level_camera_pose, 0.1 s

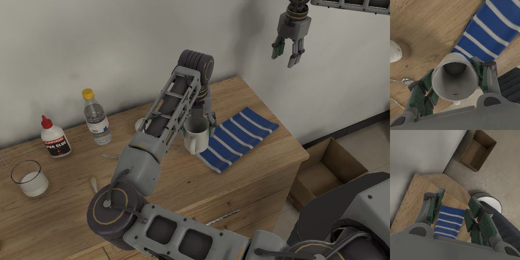R 304 650 910, 0 100 0, 67 0 -74, 55. L -1 726 651, 0 100 -1, 100 0 7, 76. Camera 1707, -1 75 66, 100 1 0
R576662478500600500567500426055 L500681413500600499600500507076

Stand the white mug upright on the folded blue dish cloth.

R576662477 L512681420501600499600499507060
